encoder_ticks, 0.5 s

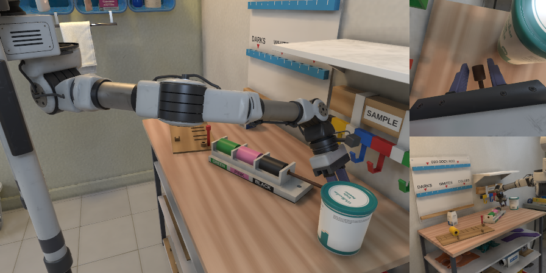R joints 71 93 -108 66 -114 74 86, 725 -534 855, -2 -55 -83, -99 -8 7, 38. Torso joints 639. Base. Camera 75 -785 1307, 57 71 -42, 77 -63 -3
2858,3111,815,2793,753,2891,3030,38,639,0,0,2048

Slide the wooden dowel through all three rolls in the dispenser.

2859,3112,816,2794,755,2892,3029,0,639,0,0,2048
